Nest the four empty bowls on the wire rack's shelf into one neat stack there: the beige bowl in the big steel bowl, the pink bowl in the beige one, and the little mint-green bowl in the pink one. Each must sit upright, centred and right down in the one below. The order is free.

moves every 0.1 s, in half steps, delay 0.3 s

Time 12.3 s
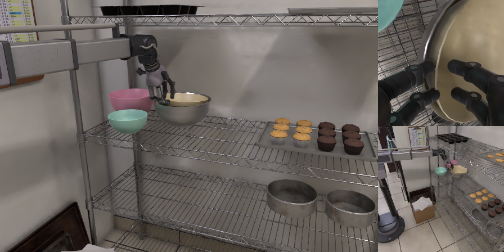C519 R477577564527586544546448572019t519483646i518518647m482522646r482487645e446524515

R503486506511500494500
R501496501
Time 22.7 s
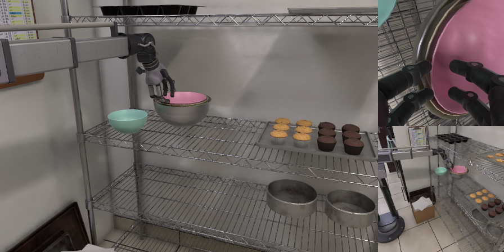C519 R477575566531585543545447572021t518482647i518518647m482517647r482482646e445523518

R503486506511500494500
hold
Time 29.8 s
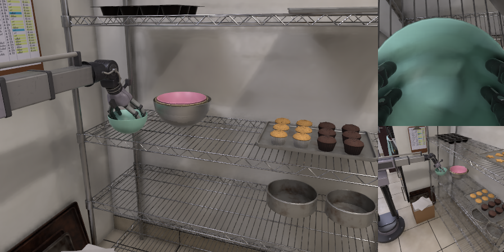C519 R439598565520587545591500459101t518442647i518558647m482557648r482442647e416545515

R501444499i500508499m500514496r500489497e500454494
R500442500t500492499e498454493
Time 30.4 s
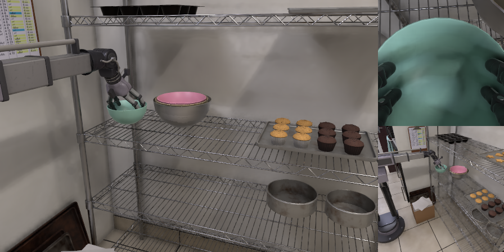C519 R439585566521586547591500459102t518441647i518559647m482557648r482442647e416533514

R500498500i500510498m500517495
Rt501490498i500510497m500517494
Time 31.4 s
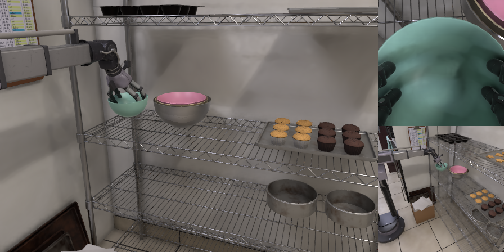C519 R442579567524583551591499458103t518441647i518560646m482558647r482442647e417528512

R559450521530504484500i500511498
R572452528529506486500m500521493r500483495
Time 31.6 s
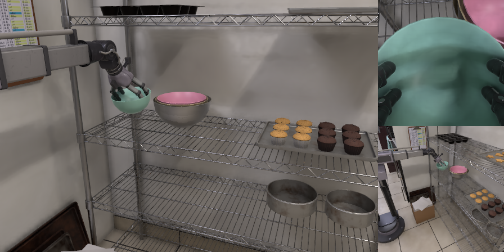C519 R446574568529575559590499457103t518441647i518560646m482558647r482442647e417528509

R584458533524506489500
R587470535517504494500m500521492r500482494
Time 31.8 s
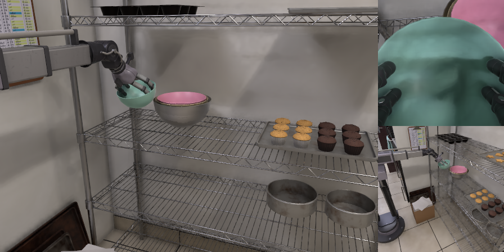C519 R452568571534566567590498456103t518441647i518560646m482558647r482442647e420528507

R591486537510504498500
R592506538499504504500m500522492
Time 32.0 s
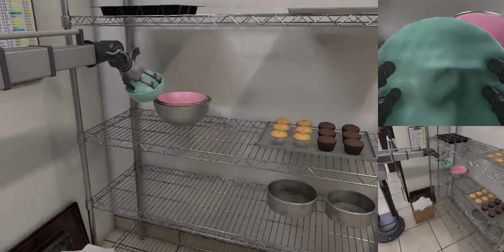C519 R461564575538558572589499454103t518441647i518560647m482558647r482441647e426528508

R587524535489506509500t501488498r500482494
R572542530479506514500r500481494
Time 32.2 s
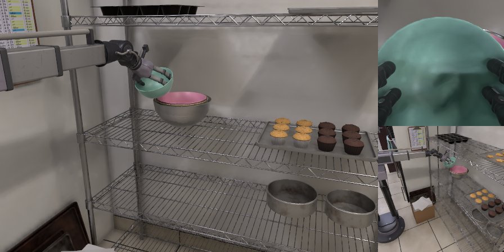C519 R471562579540555573588500452103t518441647i518560647m482558647r482441647e434528512

R555550523472504516500m500523492
R542552516468504517500i500511498
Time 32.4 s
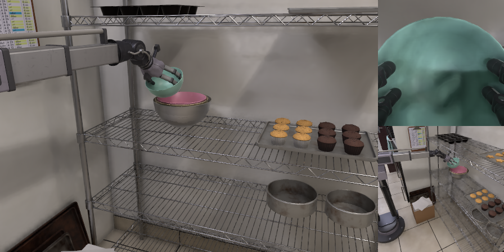C519 R481564583539559570587501451103t518441647i518560647m482559647r482441647e444528518

R529548513471504517500m500523491r500481493
R522542509471504517500
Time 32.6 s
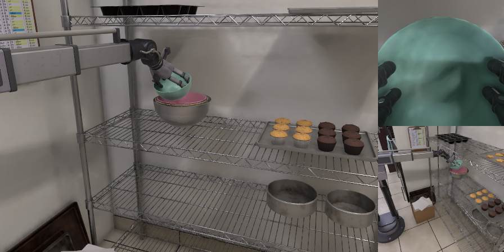C519 R487570585536569563586501449103t518441647i518560647m482559647r482441647e451528525

R516534506474502514500t501487497m500523491r500480493
R512524505481502509500
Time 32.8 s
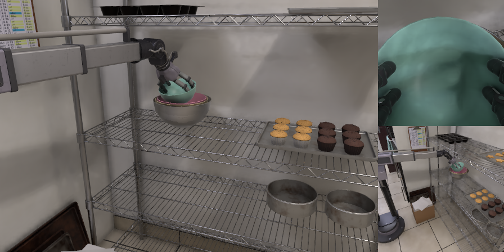C519 R490575586532577555585501448103t518441647i518560647m482559647r482441647e457528532

R507514504489502506500i500511497m500524491
Rt501486496r500479493
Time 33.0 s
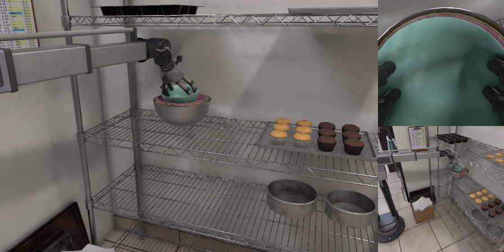C519 R492579587529584546585500447104t519441647i518560647m482559647r482441647e461528537

hold
Rr500479493
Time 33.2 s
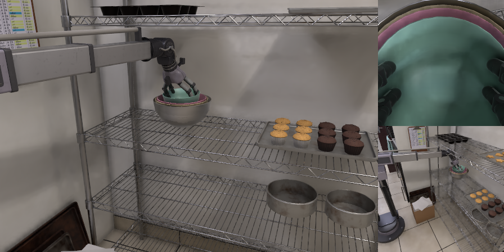C519 R493581587527586542584500446104t519441647i518560647m482559647r482441647e463528540

R500500500
R500504500m500525491r500479493
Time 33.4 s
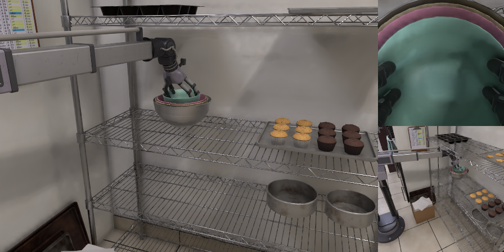C519 R493581587527587542584500446104t519440647i518560647m482559647r482441647e463528540

R500514500t500486497i500512497e501514501
R500530500r500479492e500530500
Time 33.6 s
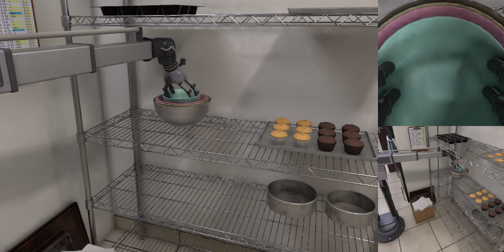C519 R493581587527587542584500446104t519440646i518560647m482559647r482441647e463528540

R500544500m500525490e502540504
R500550500e502544504
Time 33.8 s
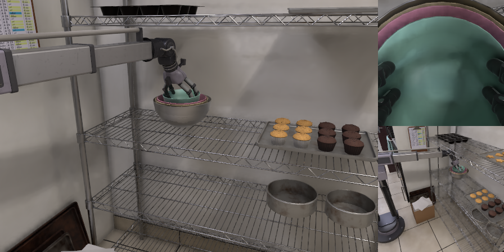C519 R493583587527587542584500446104t519440646i518560647m482559647r482440647e463529540

R500546500m500526490r500478492e500544500
R500534500e500534500
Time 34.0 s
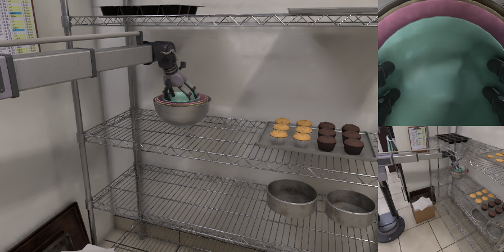C519 R493587587527587542584500446104t518440647i518560647m482559647r482441647e463534541

hold
hold
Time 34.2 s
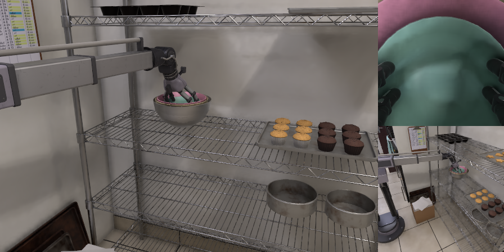C519 R493592587527587542584500446104t518440647i518560647m482559647r482441647e463539541

hold
R500500500m500527490
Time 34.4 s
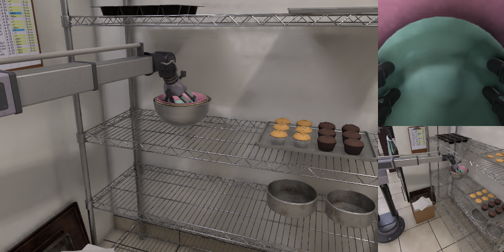C519 R493594587527587542584500446104t518440647i518560647m482559647r482440647e463541541

Rt501486497
Rt501495499i500504499m500512496r500491497
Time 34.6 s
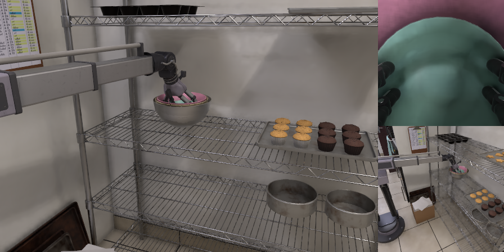C519 R493594587527587542584500446104t518440647i518560647m482559647r482440647e463541541

Rt500506500i500494500m500496499r500504499
R500500500t500511500i500489500m500490499r500510499
Rt500511500i500488500m500489500r500511500
R500498500501500499500t500509500i500490500m500495500r500506500
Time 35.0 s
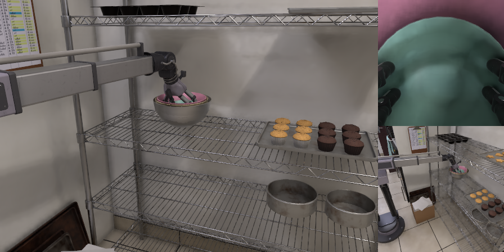C519 R493594587527587542584500446104t518440646i518560647m482558647r482442647e463541541

Rt500505500i500495500m500494500r500506500
R499498499503500497500t500498501i500493500m500492500r500508500
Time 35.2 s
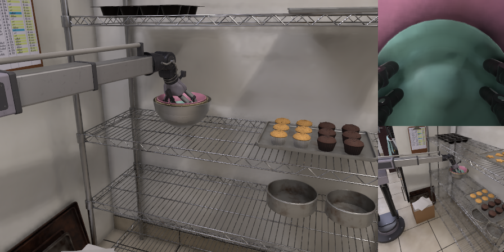C519 R493594587527587542584500446087t518449647i518551647m482551646r482449646e463541541

R499490499508500494500t500510500i500475497m500473497r500527497
R499478499517500491500t500499500i500499500m500499500r500501500
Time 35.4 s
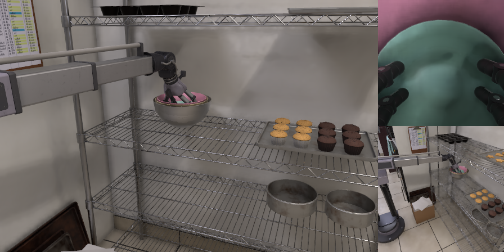C519 R493594587527586542584500446079t518453647i518547647m482549647r482451646e463541540

R498466496523500486500t500503499i500499500m500500501r500500501
R497456494527500482500t500497500i500512501m500513501r500487501
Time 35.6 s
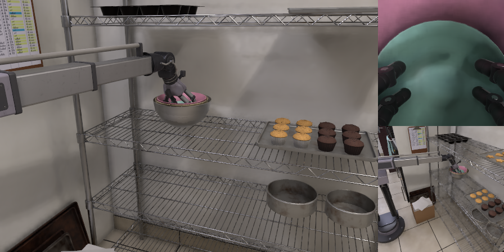C519 R493593587529585545584500446072t518453647i518541646m482540646r482460646e462541539

R494448492530500479500i500507500
R491444486532500480500
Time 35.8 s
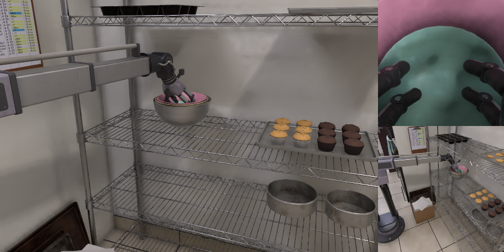C519 R493590587533579552584500446068t518455647i518539647m482539647r482462646e459541534

R480444468530500482500
R466446448526500483500t500498500i500504500m500503500r500496500
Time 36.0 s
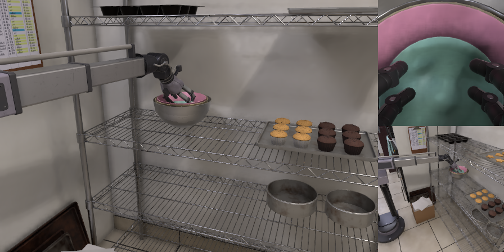C519 R493584587539570560584500446073t518454647i518543647m482543647r482457647e455541529

R454460429519500488500t500492500i500509500m500509500r500491500
R446476416512500492500t500487500i500514500m500514500r500486500
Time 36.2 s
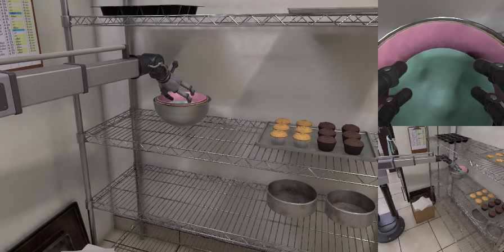C519 R491578584543560567584500446075t518454647i518545647m482545647r482455646e451541521

R443488411507500495500t500483500i500517500m500517500r500483500
R443494414t500484500i500518500m500518500r500482500
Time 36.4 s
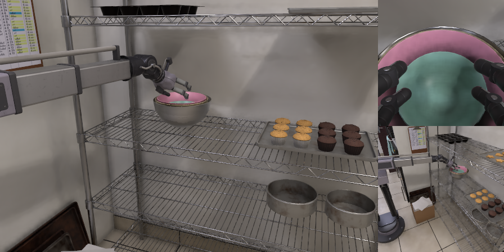C519 R486573577546553572584500446080t518452647i518548647m482548647r482452647e444540512

R442498412501500499500t500485500i500516500m500516500r500484500
R442500412
